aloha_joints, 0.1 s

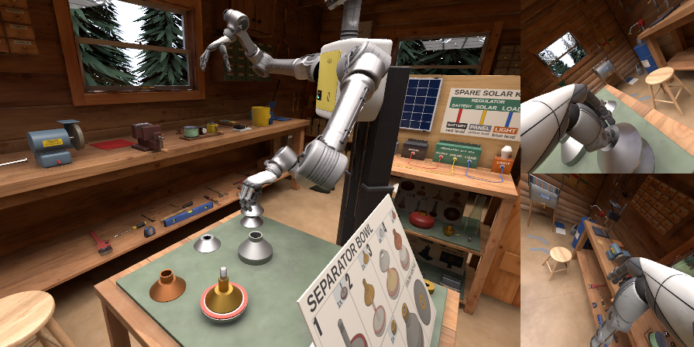R joints 62 74 -20 109 -105 99 -139, 565 -302 569, 1 0 -100, 100 0 1, 104, tips 9 -10 133, 25 112 135, 7 113 135, -11 113 131. L joints 33 41 -96 119 -15 -110 128, 452 196 86, 27 16 -95, -80 -50 -32, 8, tips 16 -36 134, 24 -59 135, 6 -60 135, -11 -56 132. Torso joints 884. Base. Camera 521 1078 525, -12 -94 -33, -99 12 2
[0.581, 0.719, -1.681, 2.070, -0.256, -1.922, 2.233, 0.08, 0.016, -0.036, 0.134, 0.024, -0.059, 0.135, 0.006, -0.060, 0.135, -0.011, -0.056, 0.132, 1.089, 1.284, -0.351, 1.898, -1.840, 1.731, -2.427, 1.00, 0.009, -0.010, 0.133, 0.025, 0.112, 0.135, 0.007, 0.113, 0.135, -0.011, 0.113, 0.131, 0.884, 0.000, 0.000, 0.000]

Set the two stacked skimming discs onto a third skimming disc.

[0.560, 0.721, -1.681, 2.046, -0.263, -1.867, 2.253, 0.00, 0.011, -0.045, 0.131, 0.024, -0.056, 0.134, 0.006, -0.057, 0.133, -0.011, -0.056, 0.132, 1.089, 1.284, -0.350, 1.898, -1.840, 1.731, -2.426, 1.00, 0.009, -0.010, 0.133, 0.025, 0.112, 0.135, 0.007, 0.113, 0.135, -0.011, 0.113, 0.131, 0.884, 0.000, 0.000, 0.000]
